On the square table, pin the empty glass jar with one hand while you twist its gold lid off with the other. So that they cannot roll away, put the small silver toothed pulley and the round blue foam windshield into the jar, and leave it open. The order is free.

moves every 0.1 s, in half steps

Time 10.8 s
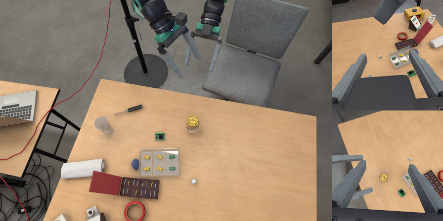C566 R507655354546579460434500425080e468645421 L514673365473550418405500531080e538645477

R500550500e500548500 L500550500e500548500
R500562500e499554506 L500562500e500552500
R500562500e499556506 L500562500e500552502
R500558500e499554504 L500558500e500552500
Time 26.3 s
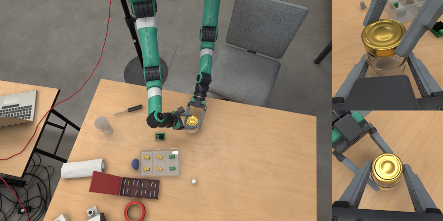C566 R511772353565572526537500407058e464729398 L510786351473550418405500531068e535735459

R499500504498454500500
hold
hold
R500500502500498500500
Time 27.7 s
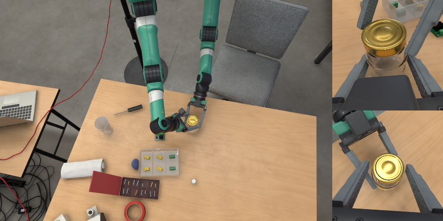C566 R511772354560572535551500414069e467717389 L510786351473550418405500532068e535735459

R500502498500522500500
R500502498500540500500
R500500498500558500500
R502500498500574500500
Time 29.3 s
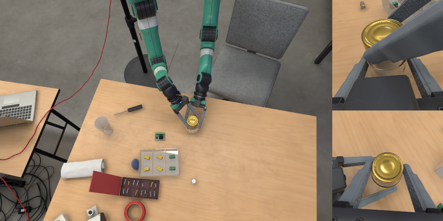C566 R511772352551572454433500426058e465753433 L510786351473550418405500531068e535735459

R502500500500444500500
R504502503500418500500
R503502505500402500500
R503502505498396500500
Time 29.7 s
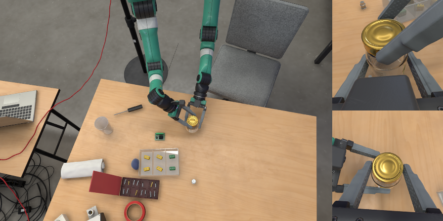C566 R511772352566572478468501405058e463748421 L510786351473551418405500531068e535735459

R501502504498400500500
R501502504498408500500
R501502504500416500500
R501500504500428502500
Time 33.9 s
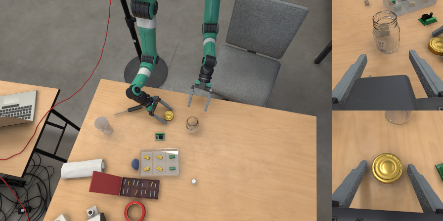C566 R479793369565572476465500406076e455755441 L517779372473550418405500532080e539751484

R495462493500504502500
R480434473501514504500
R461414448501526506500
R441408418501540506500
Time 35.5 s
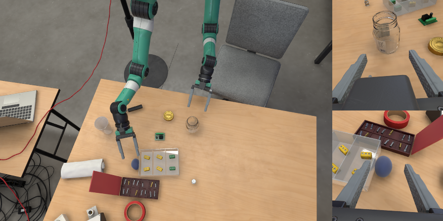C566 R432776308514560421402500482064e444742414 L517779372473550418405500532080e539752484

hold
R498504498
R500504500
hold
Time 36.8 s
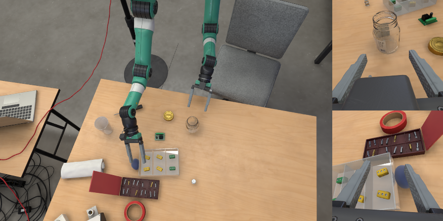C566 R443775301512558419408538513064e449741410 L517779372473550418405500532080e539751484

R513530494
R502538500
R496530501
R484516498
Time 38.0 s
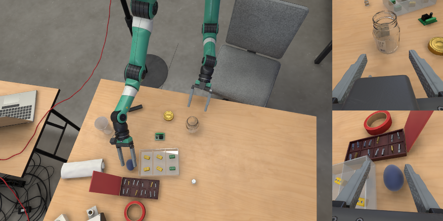C566 R429782298512557419407535511064e441734405 L517779372473550418405500532080e539752484

R491540509493464549500
R502550512492464551500
R506548511493468545469
R505534509498480530500
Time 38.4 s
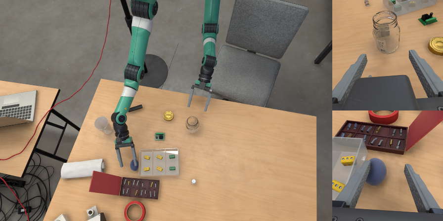C566 R428789300512557419401507490064e440733404 L517779372473550418405500532080e539751484

R503520507500490516500
hold
hold
hold
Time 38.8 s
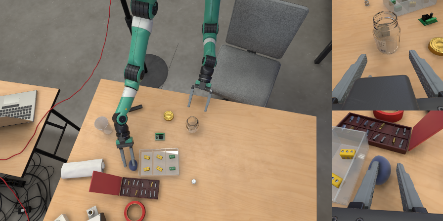C566 R428790300512556418401500486033e440733404 L517779372473550418405500532080e539751484

R499508504
R499496504
R501478504
R501450504502500500500
R502428502
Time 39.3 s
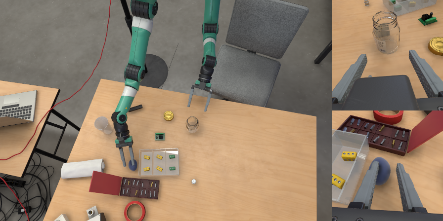C566 R429786300512557419401500486033e441735406 L517779372473550418405500532080e539752484

R500424500
R498440500
R500468500
R500486500
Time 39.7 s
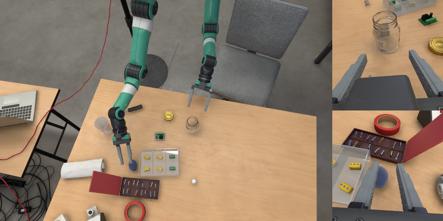C566 R428775300512557419401500486033e441737408 L517779372473550418405500532080e539751484

hold
hold
hold
R502508500502500500523
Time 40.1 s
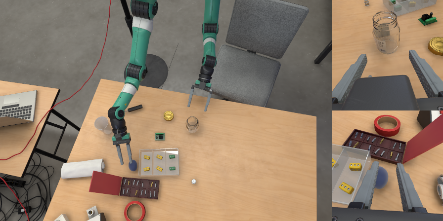C566 R428775300512557419401500486033e442737408 L517779372473550418405500532080e539751484

R506518499506498501500
R510532500508498501500
R510542498508496501500
R507548497506498501500
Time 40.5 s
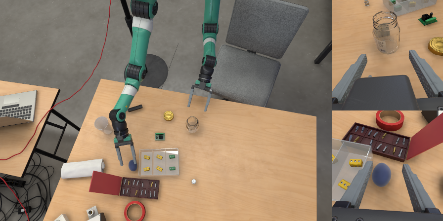C566 R430781300513561422401500484056e442735406 L517779372473550418405500532080e539751484

R503548496
R501546496
R501544496
R501536496
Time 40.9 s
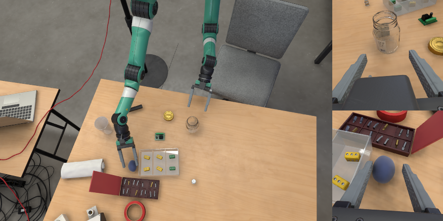C566 R430788299513561422401500484056e441732403 L517779372473550418405500532080e539751484

R500528498
hold
hold
hold
R500500500500500500477
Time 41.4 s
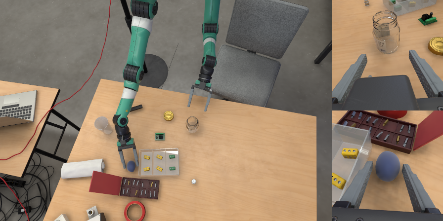C566 R430791299513561422401500484056e440729400 L517779372473550418405500532080e539751484

hold
hold
hold
hold
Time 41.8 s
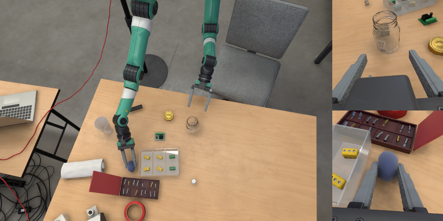C566 R430791299513561422401500484034e440729400 L517779372473550418405500532080e539751484

R500500500500500500497
hold
R500490500
hold
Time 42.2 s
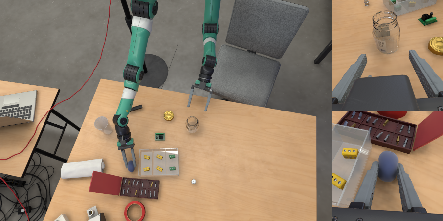C566 R430791299513561422401500484032e440729400 L517779372473550418405500532080e539751484

hold
R500498500
hold
hold
R500488500
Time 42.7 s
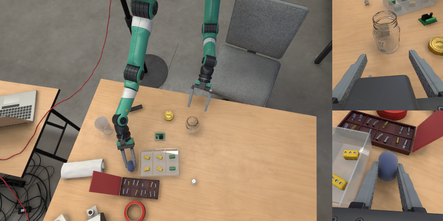C566 R430790299513561422401500484032e441730401 L517779372473550418405500532080e539751484

R500476500
R500454500
R500438500
R500426500
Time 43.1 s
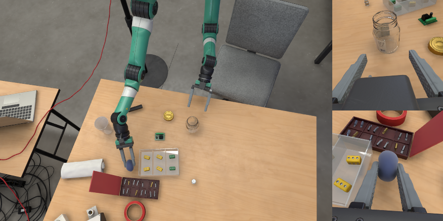C566 R430783299513561422401500484032e441733404 L517779372473550418405500532080e539751484

R502426500
R502438500
R502456500
R500476500
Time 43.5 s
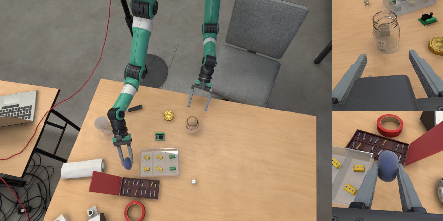C566 R431772299512561422401500484032e442734405 L517779372473550418405500532080e539751484

hold
hold
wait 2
B501501500
hold
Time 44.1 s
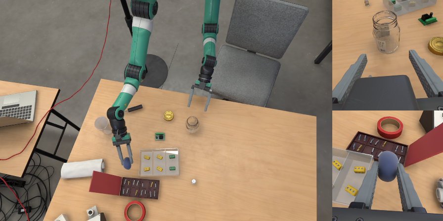C566 R431770299513561422401500484032e442734405 L517779372473550418405500532080e540751484

B503503500
B504504500
B505505500
B505506500
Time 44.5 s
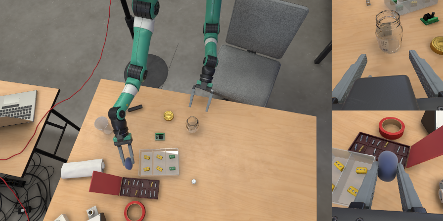C566 R433770299513561422401500484032e444734404 L519779372473550418405500532080e542751483

B506506500
B507507500
B508507500
B508508500
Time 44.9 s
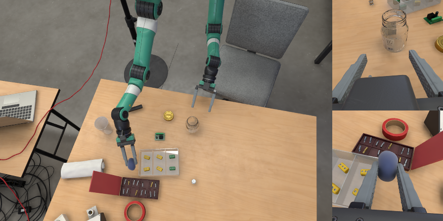C566 R436770298513561422401500484032e448734404 L523779371473550418405500532080e545751483

B508508500
B508508500
B507508500
B507507500
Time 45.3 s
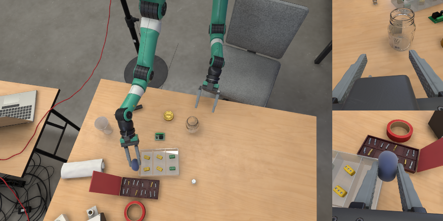C566 R441770297513561422401500484032e452734403 L527779370473550418405500532080e550751482

B506507500
B506506500
B505505500
B504503500
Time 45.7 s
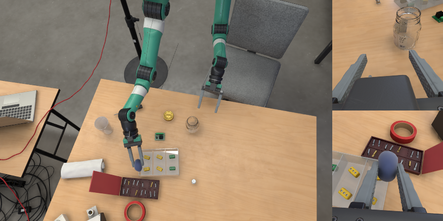C566 R444771297513561422401500484032e455734402 L530779370473550418405500532080e553751481

B502502500
hold
B503503500
B510510500
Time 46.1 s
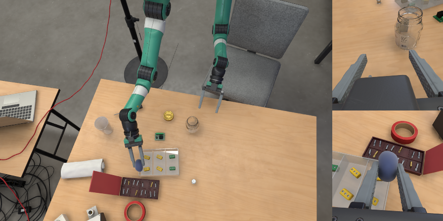C566 R445771296513561422401500484032e456734402 L531779370473550418405500532080e554751481

B520521500
B530531500
B539539500
B544544500
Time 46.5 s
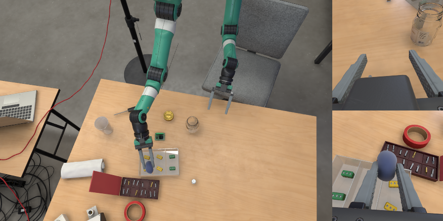C566 R460771294513561422401500484032e471734399 L546779367473550418405500531080e569752478

B546546500
B544545500
B539540500
B532532500
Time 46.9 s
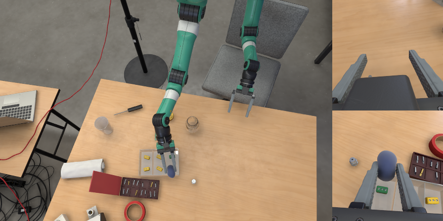C566 R485771289513561422401500484032e496734395 L572779362473550418405500532080e594751474

B522523500
B512512500
B503503507
B499499522
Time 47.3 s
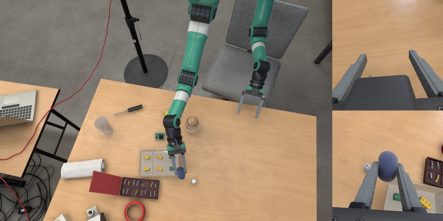C566 R495771287513561422401500484032e505734393 L581779361473550418405500531080e603751472

R496498499 B499499542
B500500557
B500500564
B500500561
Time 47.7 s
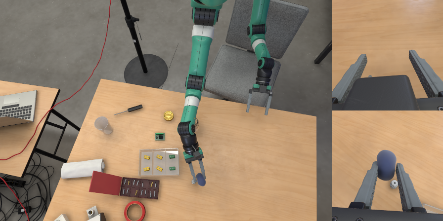C566 R521770279524561425405500470032e516734386 L596779364485550415402500518080e602751478

B500500549
B501500531
hold
hold
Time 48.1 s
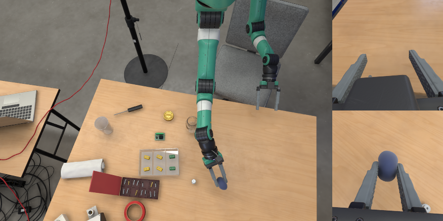C566 R540770276531561427408500461032e525734381 L606779368493550414400500508080e601751481

hold
hold
hold
hold
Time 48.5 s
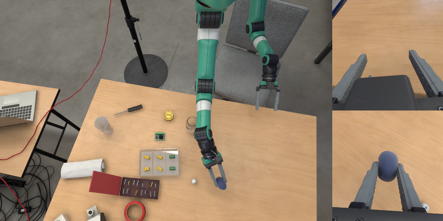C566 R539770276531561427408500461032e525734381 L606779368493550414400500508080e601751481

hold
R496496512505508491500
R490492525509518479500
R481486546518536460500
R474482563526548447500
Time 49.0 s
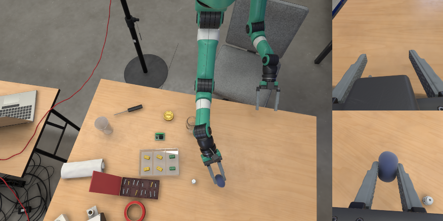C566 R538769280531562427405512470032e525737385 L606779368493550414400500508080e601751481

R471480574532556436500
R470480578532560432500
R470484578532562432500
R470484578532562432500
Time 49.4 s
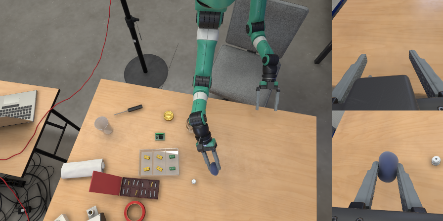C566 R533766293530563428414551509032e523745394 L606779368493550414400500508080e601751481

R470488578532562432500
R470490578530562432500
R470492580532562434500
R468494580532564434500
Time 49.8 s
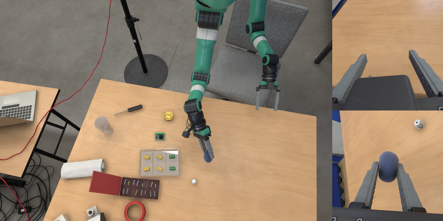C566 R527764307529564429451574547032e522750404 L606779368493550414400500508080e601751481

R468494578532564434500
R470496578530564434500
R470496578530564434500
R470496578530564434500
